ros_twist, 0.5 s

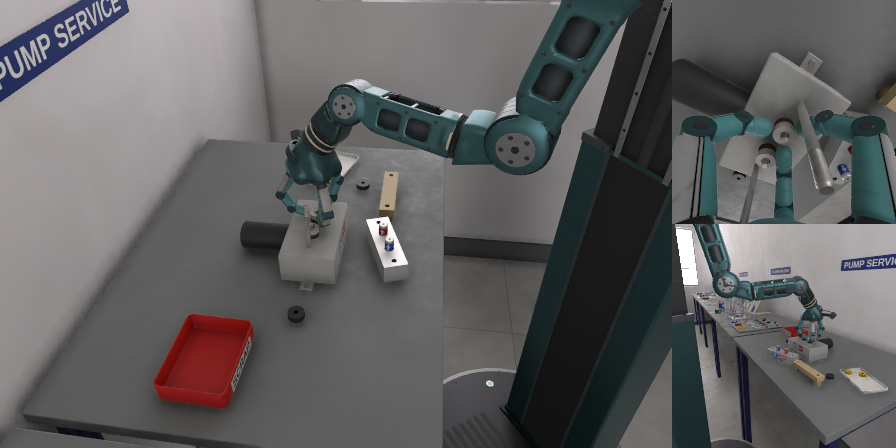R 340 -314 71, 0 0 -100, -82 57 0, 29, tips 0 -23 137, 20 11 137, -20 11 136. Base. Camera 643 434 687, -33 -71 -62, -90 44 -3

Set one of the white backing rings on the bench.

twist: {linear: {x: 0.000, y: 0.000, z: 0.000}, angular: {x: 0.00, y: 0.00, z: 0.00}}
gripper: {position: 0.018}
thumb: {thumb_x: 0.000, thumb_y: 0.011, thumb_z: 0.000}
index: {index_x: -0.013, index_y: -0.009, index_z: 0.000}
middle: {middle_x: 0.011, middle_y: -0.007, middle_z: 0.000}
cmd_vel: {linear: {x: 0.000, y: 0.000}, angular: {z: 0.000}}
